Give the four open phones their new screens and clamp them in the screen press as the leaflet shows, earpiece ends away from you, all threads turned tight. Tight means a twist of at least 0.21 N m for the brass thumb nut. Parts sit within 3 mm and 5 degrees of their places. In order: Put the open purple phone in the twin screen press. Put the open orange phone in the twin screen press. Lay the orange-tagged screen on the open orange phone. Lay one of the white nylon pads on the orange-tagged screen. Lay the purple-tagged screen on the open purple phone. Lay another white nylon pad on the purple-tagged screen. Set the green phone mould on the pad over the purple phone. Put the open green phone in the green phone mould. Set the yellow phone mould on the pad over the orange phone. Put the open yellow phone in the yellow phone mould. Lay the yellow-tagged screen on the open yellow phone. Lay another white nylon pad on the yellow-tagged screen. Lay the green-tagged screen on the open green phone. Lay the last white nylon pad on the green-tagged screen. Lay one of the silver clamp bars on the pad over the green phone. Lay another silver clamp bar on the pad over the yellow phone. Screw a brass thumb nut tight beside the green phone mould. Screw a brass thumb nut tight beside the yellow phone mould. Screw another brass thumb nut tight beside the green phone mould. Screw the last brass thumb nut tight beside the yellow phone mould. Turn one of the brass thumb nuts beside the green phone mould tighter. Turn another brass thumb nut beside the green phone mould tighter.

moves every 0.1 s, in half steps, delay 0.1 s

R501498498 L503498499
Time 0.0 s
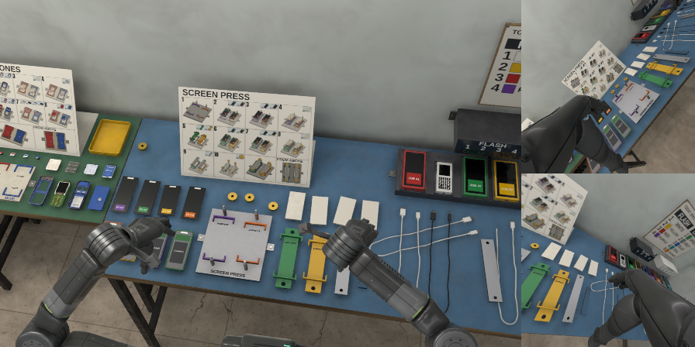C555 R535846433500600500546500589096t515488623i521606624m504606625r487607622l472604602e580822361 L416835429500600500454500411096t515512623i521394624m504394625r487393622l472396602e355837374

B502503502
B507510508
L500498500 B515521516
B522531523
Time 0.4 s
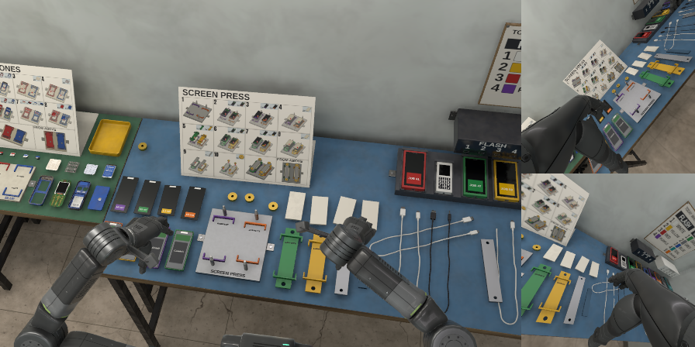C555 R533846435500600500545500589096t515488623i521606624m504606625r487607622l472604602e579822364 L415835429500600500455500411096t515512623i521394624m504394625r487393622l472396602e354837375

B529540530
R498502508 B533548535
B537554540
B537555541
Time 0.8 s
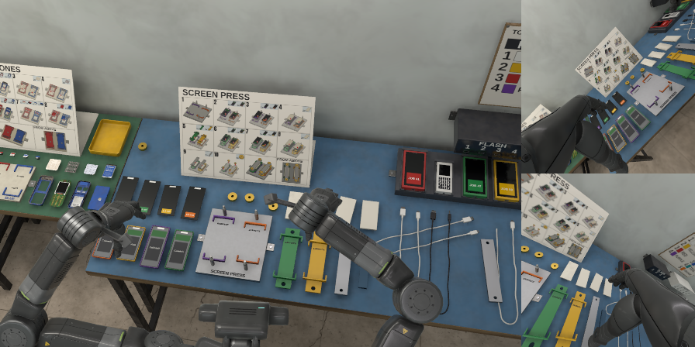C555 R511846460500600500537500593096t515488623i521606624m504606625r487607622l472604602e566822389 L394835443500600500463500407096t515512623i521394624m504394625r487393622l472396602e341837382

B538556542
B537554540
B535551537
B530543532
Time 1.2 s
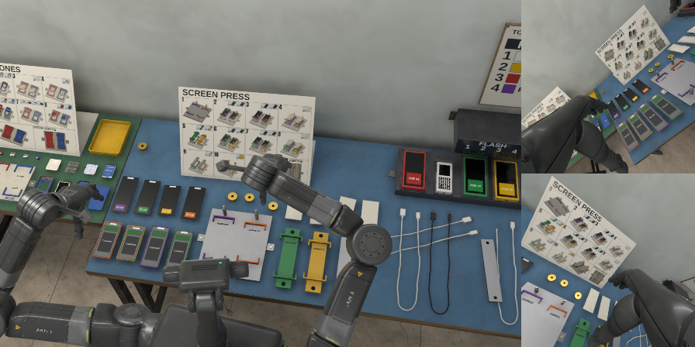C555 R480846487500600500525500597096t515488623i521606624m504606625r487607622l472604602e544822422 L365835457501600500474500403096t515512623i521394624m504394625r487393622l472396602e321837389

B525536527
B518526520
B511515512
hold
